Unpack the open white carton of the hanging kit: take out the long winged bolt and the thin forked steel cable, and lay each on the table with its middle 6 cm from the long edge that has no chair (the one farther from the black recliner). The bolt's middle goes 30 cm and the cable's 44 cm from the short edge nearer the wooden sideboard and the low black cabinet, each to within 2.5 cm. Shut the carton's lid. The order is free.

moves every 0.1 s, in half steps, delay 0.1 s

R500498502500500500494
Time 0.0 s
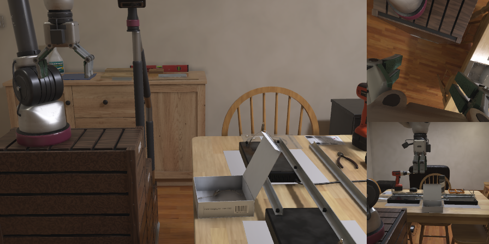C516 R419544522500600500600500498112

R516506499
R538520494500500500486
R565536490
R583548485500498500479
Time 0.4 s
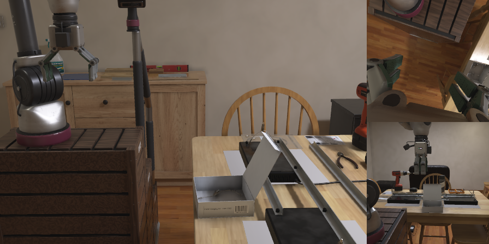C516 R426548521500600500600500498098

R593554483
R597558481500498500491
R595556481
R595556481498500498491
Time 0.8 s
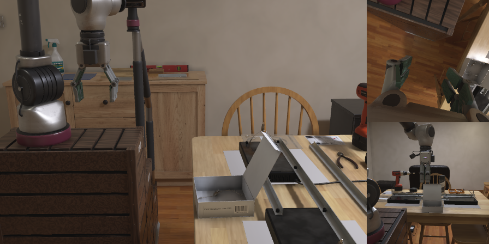C516 R445560517499600500600501500080

R595556481
R595556481500498498492
R597556481
R597556481500498498491
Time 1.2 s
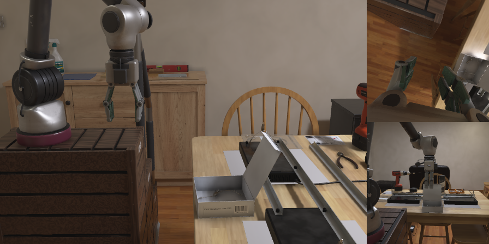C516 R464572512499600500600501500063

R595556481
R595556479498498498492
R595556481
R595556479498500496491
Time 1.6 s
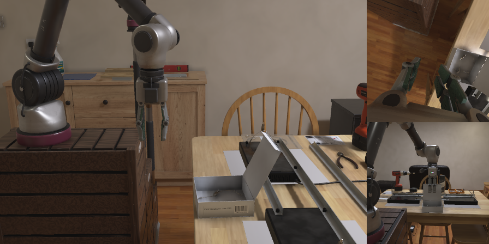C516 R484584508499600500600501501046

R595556479500500496500
R595556481500498498489
R595558481
R593558481
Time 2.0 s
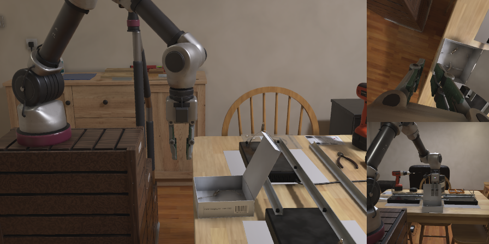C516 R503596504499600500600501502025

R591560479
R589562481
R577558484
R561548487
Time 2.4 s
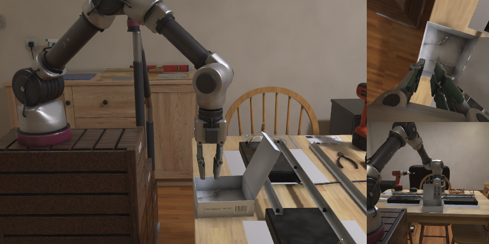C516 R521609500499600500600501502025

R538528492
R516512497
hold
hold
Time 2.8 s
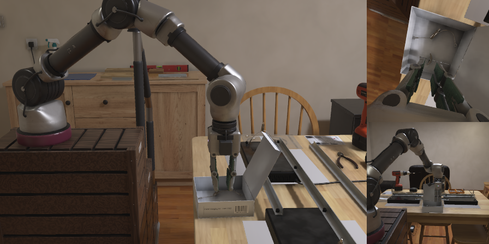C516 R526613499500600500600500502025

hold
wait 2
R498494502
R498492502
hold
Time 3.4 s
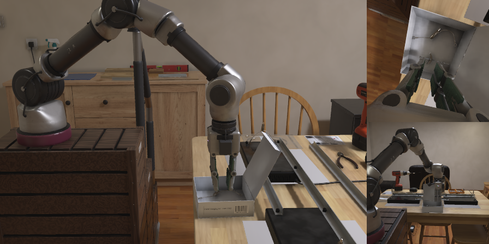C516 R526613499500600500600500502025

hold
R498496502
hold
R498500504500498500500
R499524512500496500500
R503550518500494500500
R503568518
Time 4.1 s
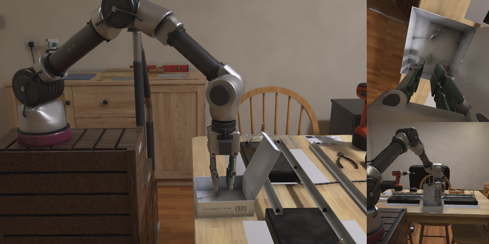C516 R526616500500600500600500504025

R501566512
R500550506
R500530502
R498510502
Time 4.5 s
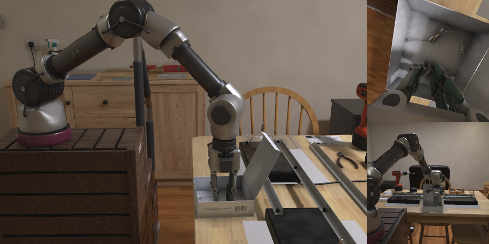C516 R526628502500600500600500505025

hold
hold
R500496500500500500475
hold
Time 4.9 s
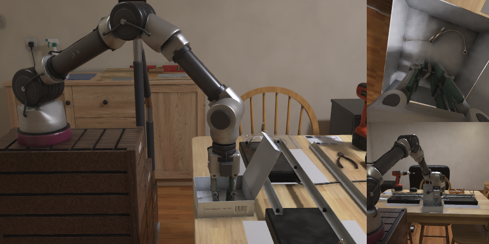C516 R526629502500600500600500505025

hold
hold
hold
R498496502
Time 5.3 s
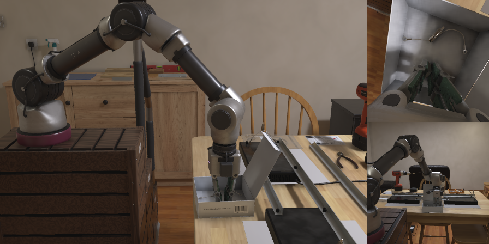C516 R526629502500600500600500505012

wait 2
R498466502
R498434504
R497410516498496498500
R496414534500490500500
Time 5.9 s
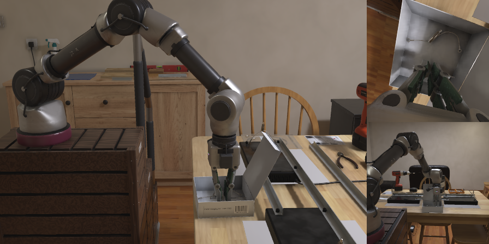C516 R526619503500600500600500506012

R494440564500474500500
R493472590500456502500
R492496612500446500500
R489504620500444500500
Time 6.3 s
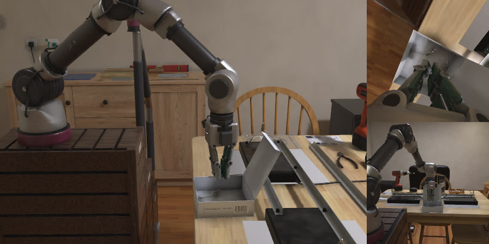C516 R525612519500600499595500531012

R487510621502446500500
R489510622502446500500
R489510620502446500500
R489508620500446500500
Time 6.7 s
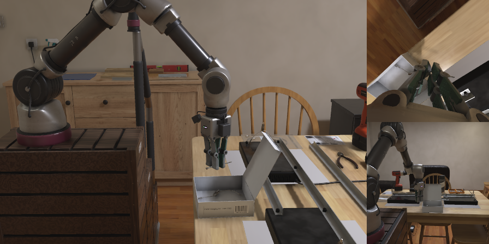C516 R524615543500600500576500565012

R489510620500446500500
R489510622502446500500
R489510620502446500500
R490510616502446500500
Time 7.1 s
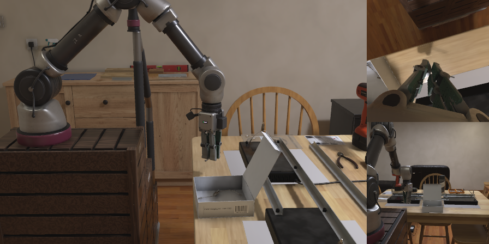C516 R522617567500600499547500588012

R491518600500450500500
R494526578500454500500
R495542552502460500500
R496550534502466500500
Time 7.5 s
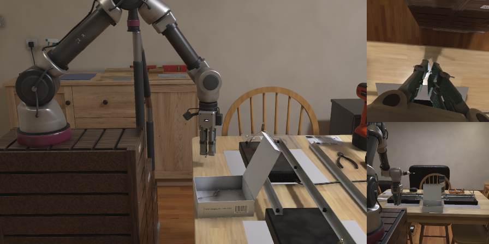C516 R521623583500600499516501599012

R497546516502478500500
R498528506500490500512
R498512500
hold
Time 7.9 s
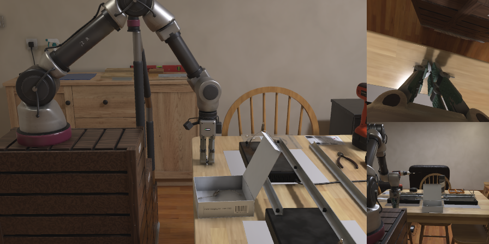C516 R521630585500600500505500600012

hold
hold
hold
hold
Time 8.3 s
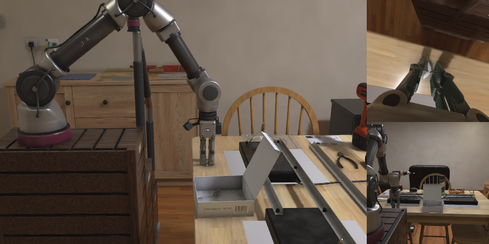C516 R521630585500600500506500600024

hold
R500474498500496500500
R500450492500490500500
R501432478500480502500
R500434464498470504500
R503448448498464504500
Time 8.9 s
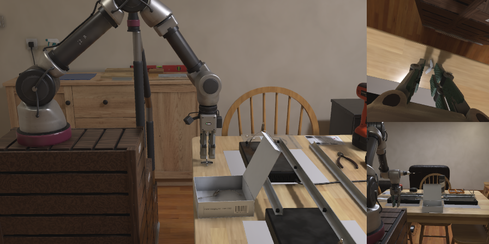C516 R521621582499600500496500600024

R503466438498462504500
R504480432498464504500
R504488432498464504500
R504494428498462504500
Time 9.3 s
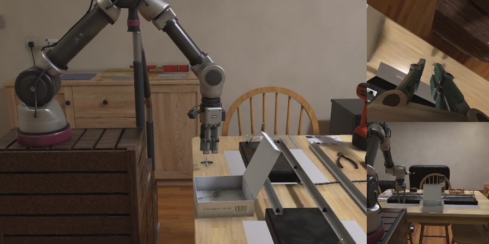C516 R522615569497600498471501596024

R504496422496462504500
R502498420496462502500
R502496420496464502500
R504496420498464504500
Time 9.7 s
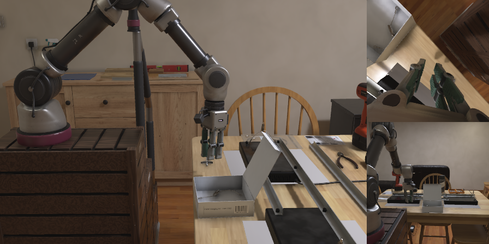C516 R523615553496600495446502584024

R504496420498462504500
R504498420498462504500
R504498420496462502500
R504496420496464502500
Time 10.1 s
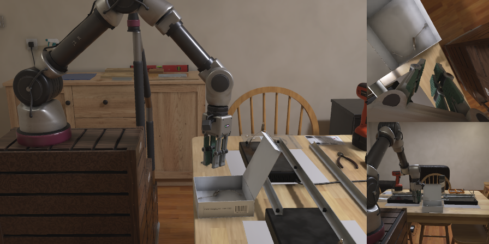C516 R524615537494600493426501568024

R502498422496464504500
R504496434498470504500
R503496452498478502500
R501496476498488500500
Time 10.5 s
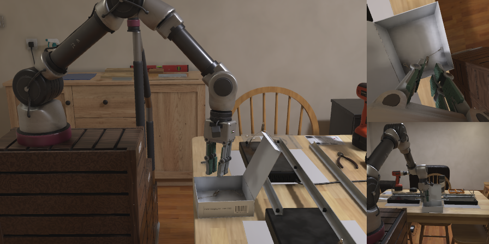C516 R525614522494599490413500549024

R498498492
hold
hold
hold
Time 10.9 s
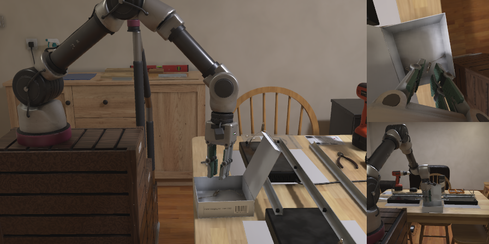C516 R525615520494599489411500546024

hold
R488518493500504500500
R479542487500508500500
R479558487
R488556495
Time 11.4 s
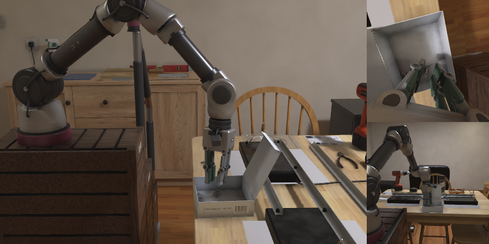C516 R522622518494599490413500549024

R494542500
R498526500
R498508502
R498500502
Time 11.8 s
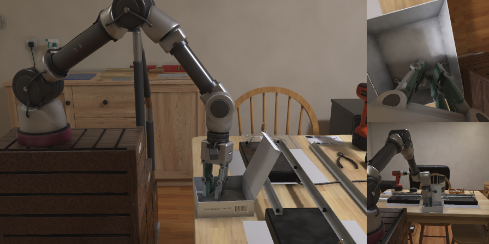C516 R522629517494599489413500549024

R498496502
R498496502500500500476
hold
R500496502
hold
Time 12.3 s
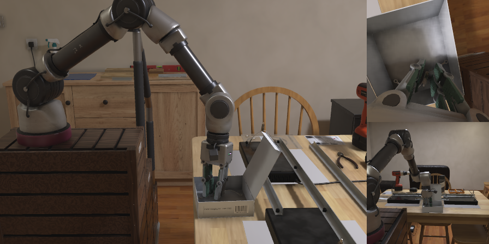C516 R521629517494599490413500549018

hold
hold
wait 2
R498470502
R500442502
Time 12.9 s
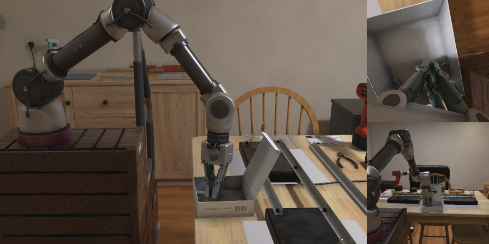C516 R522628517494599490413500549008

R499418510
R499418522500496500500
R496438540500480500500
R491466554500462500500
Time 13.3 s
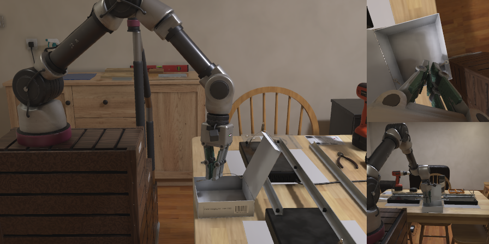C516 R522613521495599489411500545008

R488490569500450500500
R488500577500448500500
R486510579500448500500
R486518571500450500500
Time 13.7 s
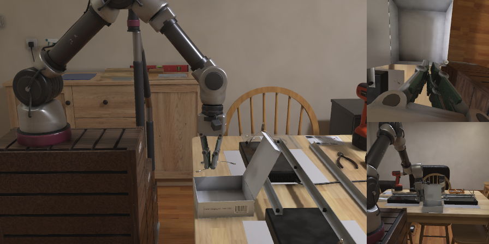C516 R520613536499599487401500511008

R489536559502454500500
R491552550502460500500
R494562532502470500500
R495558516500480500500
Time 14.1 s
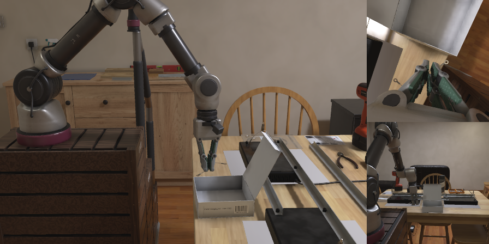C516 R518623546502599488402500483008

R498544506
R498526504500496498516
R498510502
hold
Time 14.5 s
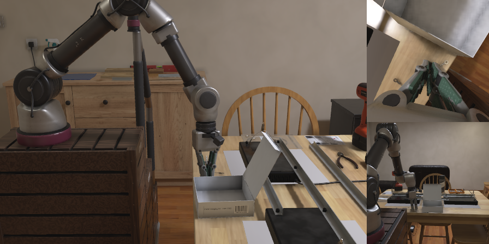C516 R518630546503599488402500478008

hold
hold
hold
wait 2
R498470500
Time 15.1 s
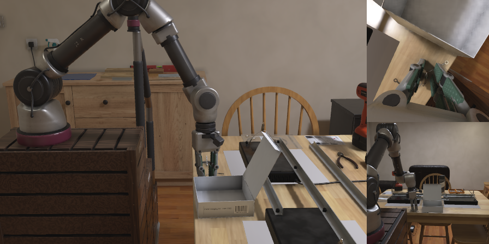C516 R518630546503599488402500478024

R498442496500502500514
R503414484502504500500
R506406468502506500533
R509402454504508500500
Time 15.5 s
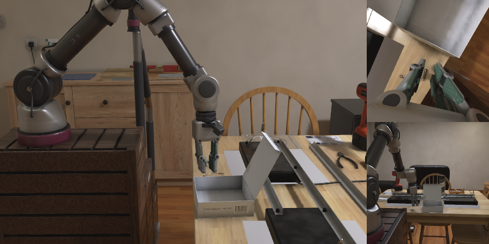C516 R519616543503599489402501480025

R509404444506508502540
R509406442506508502534
R511406441506510502533
R521412439506510502500
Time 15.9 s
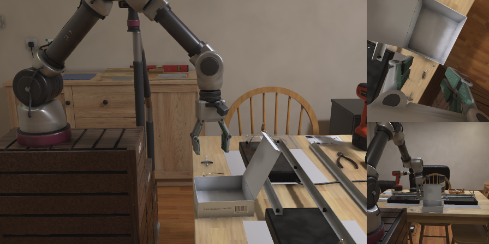C516 R521597531502600493401501486089

R537420438508510500517
R557438441506510500500
R573452444504508500504
R587476451504506502500
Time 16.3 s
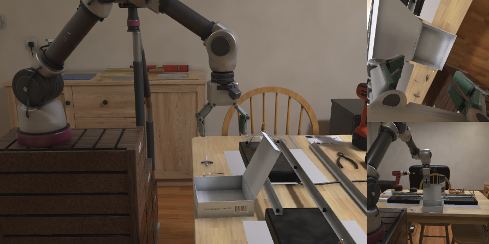C516 R531584519501600498400501493111

R593492457504506500500
R582502466
R563504477500504500500
R535502490500502500500
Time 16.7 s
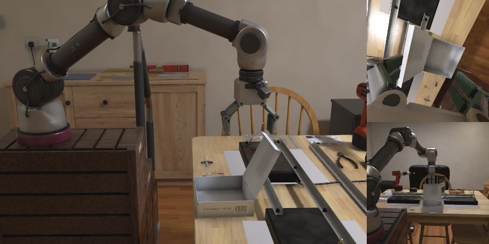C516 R547583511500600500400500496110

hold
hold
hold
R500498502
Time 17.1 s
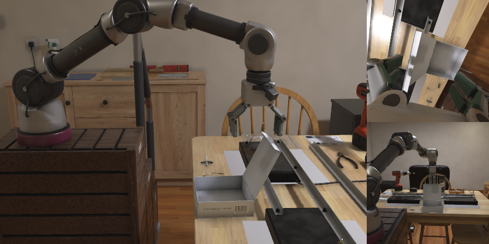C516 R549583510500600500400500496110

hold
hold
R508522502
R518550503
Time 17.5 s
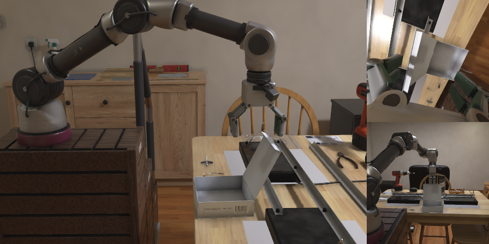C516 R550584510500600500400500496110

R514568503
R502560502
R480532501
R466502500
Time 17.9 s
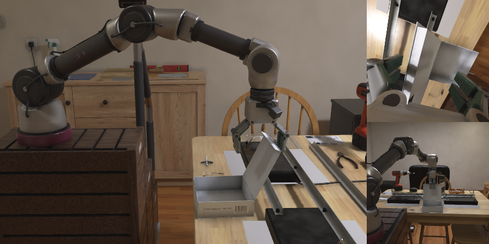C516 R551597511499600500400499496110

R452476499
R442472501
R428472500
R416476499
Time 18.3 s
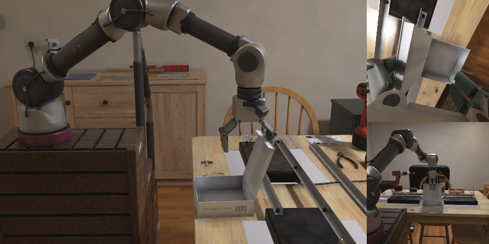C516 R540593510500600500400500496110

R408484497500500500500
R406496497
R408512497
R410526499
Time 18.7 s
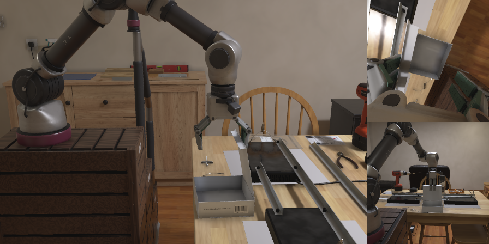C516 R521593509501600500400501496110

R416542499
R424552500
R434564498
R444570499
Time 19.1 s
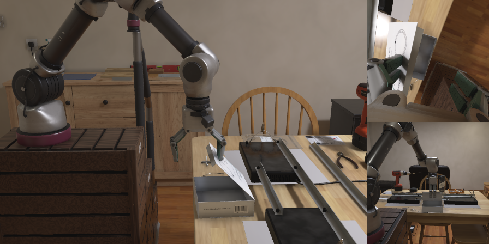C516 R506603509501600500400501496110

R458570500
R470564500
R482554501
R488544501
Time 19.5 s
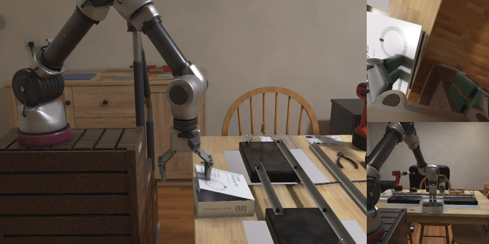C516 R500617509500600500400500496110

R496528502
R498518502
R500508502
R498504502
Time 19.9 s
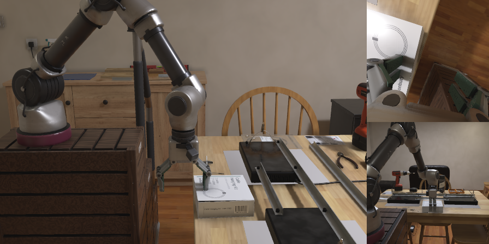C516 R499622509500600500400500496110

R498502502
R498502502
hold
hold
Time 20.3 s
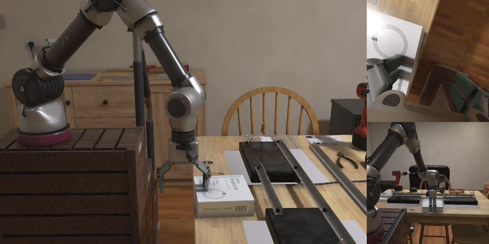C516 R499623509501600500400501496111

hold
R498476502
R496450502
R492420506
R487406509
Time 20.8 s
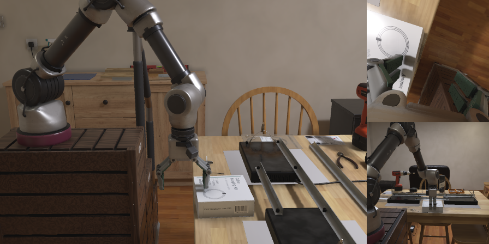C516 R499617509500600500400500496110

R483398511
R483402511
R485418509
R490438507
